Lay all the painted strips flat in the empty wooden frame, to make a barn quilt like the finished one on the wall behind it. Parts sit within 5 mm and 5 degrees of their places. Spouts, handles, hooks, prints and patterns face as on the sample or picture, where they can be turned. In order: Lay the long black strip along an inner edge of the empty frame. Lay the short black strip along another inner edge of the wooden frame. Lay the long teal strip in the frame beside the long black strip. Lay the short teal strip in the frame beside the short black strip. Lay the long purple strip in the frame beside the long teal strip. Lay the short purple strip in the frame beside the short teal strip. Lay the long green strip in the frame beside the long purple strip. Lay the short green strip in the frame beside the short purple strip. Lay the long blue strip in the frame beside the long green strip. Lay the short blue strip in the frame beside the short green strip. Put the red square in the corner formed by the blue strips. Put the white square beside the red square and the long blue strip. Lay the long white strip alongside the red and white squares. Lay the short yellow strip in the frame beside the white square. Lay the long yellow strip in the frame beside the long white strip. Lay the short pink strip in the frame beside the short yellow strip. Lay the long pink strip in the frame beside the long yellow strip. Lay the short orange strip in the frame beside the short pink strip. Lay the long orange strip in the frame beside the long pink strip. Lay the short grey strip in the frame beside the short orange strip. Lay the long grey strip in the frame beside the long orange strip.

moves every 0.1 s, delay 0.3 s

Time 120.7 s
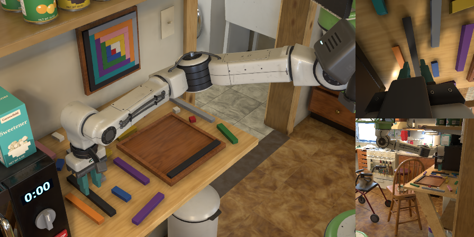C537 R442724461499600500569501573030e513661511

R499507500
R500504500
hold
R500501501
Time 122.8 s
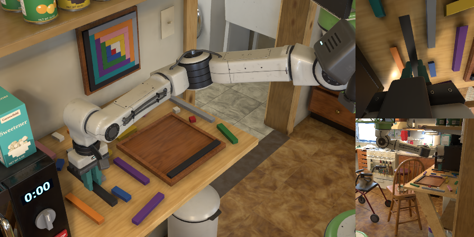C537 R446719466499600501569500573019e515659518

R542500542501501500500e534507548
R542502543502501500500e537506545
R539503540502500501500
R533505533
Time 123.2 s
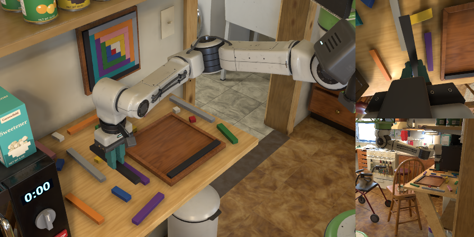C537 R462716483497600502569501572019e528661540

R525507525501500500500
R517508517
R510507510
R504505504
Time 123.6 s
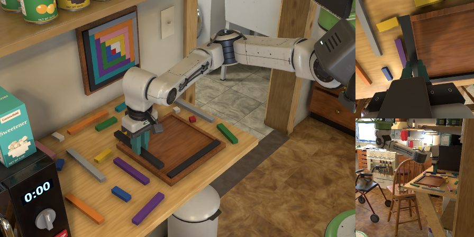C537 R476718497495600504569500572019e542664553

hold
hold
hold
hold
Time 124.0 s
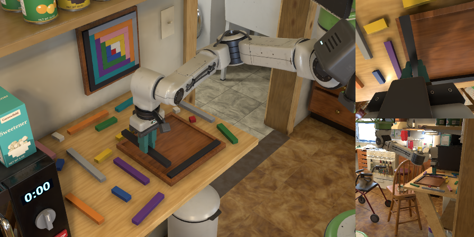C537 R479720500496600504569500572019e545666555

R500506500500501500500
R499511500
R500512499e501504499
R500509499e501502500
R501506498
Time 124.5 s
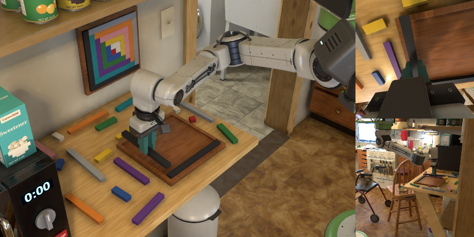C537 R479722500496600504570500572019e545666555

R502503497
R503501497
R503501498499500499500
R501502499497500498500
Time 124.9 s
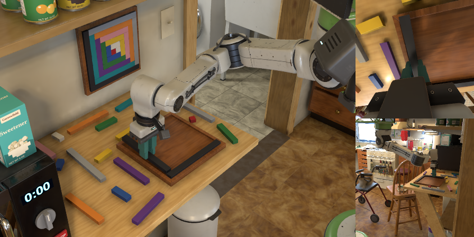C537 R479726499496600504570500572019e545668554

R500503499497500497500
R499503498498500497500
R498502498498500498500
R498502498
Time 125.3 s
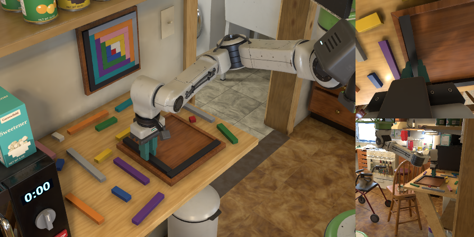C537 R479727499498600502570500572019e545669554

R498501498
R498501499
R499501500
hold
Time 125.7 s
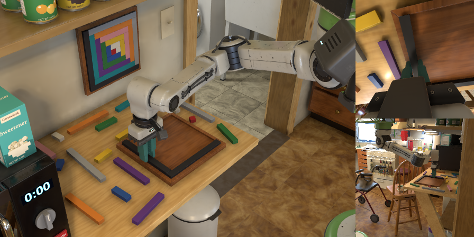C537 R478728498500600500570500572019e544669553

R500500500
hold
hold
R500500500500500500511
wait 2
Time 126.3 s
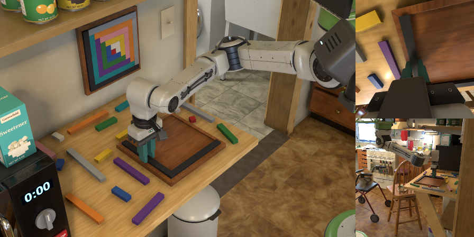C537 R478728498500600500570500572019e544669553

hold
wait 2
R500495501500501500500
R500487502500502501500
R498481509501507501500
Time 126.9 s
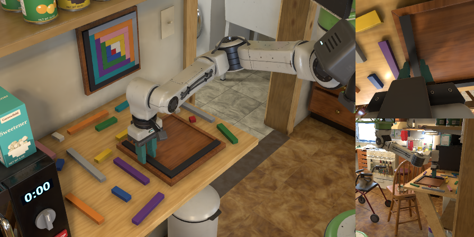C537 R478728498500600500570500572030e544670553

R494480521502515502500e504489508
R490483534502522503500e509490511
R488487546502526504500e513494512
R487492552502529505500e516498512
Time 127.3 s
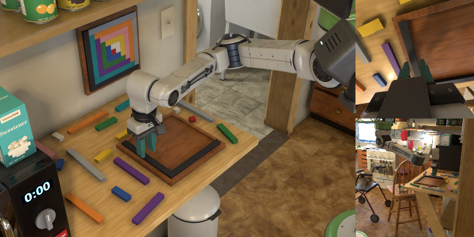C537 R477723500499600501575500566030e544668554

R486495554502530506500e515501510
R486497555501530506500e514502508
R486499555501530506500e512503506
R486500555501530507500e510503505
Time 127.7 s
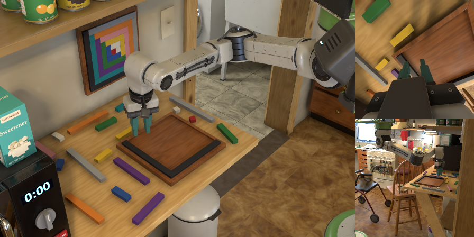C537 R472718520494600505594504533030e549665559

R486501554501529507500e507504503
R486502555500529508500e506504502
R486503554499529508500e504505500
R487506550499527508500e501505499
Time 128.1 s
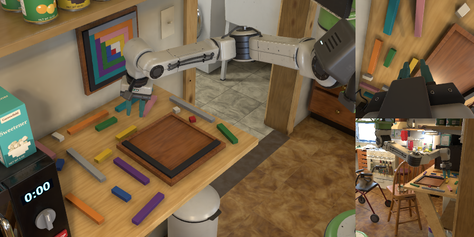C537 R466718543488599510599513489030e554666562

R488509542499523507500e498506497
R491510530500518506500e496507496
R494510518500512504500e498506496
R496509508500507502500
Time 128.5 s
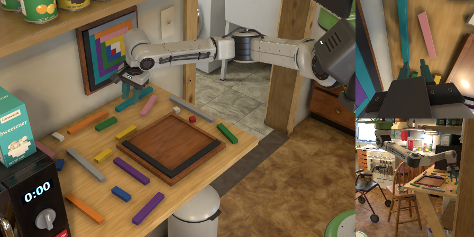C537 R460720565482597514584522451030e556668562

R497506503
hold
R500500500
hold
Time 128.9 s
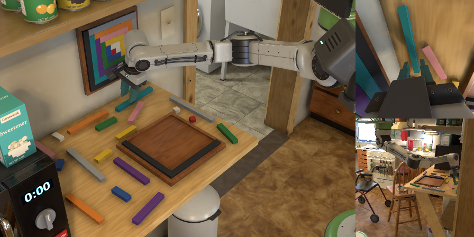C537 R457724572481597517574525438030e554670560

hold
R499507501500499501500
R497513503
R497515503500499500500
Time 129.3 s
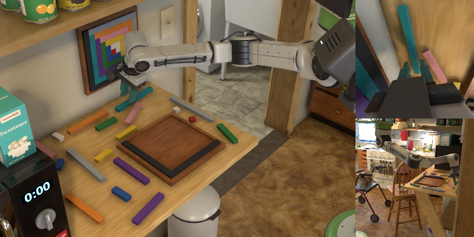C537 R457724572481597517574526438030e554670560

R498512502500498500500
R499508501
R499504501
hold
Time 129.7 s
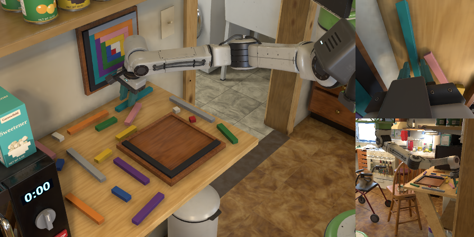C537 R456730573480597516575526439030e554673559

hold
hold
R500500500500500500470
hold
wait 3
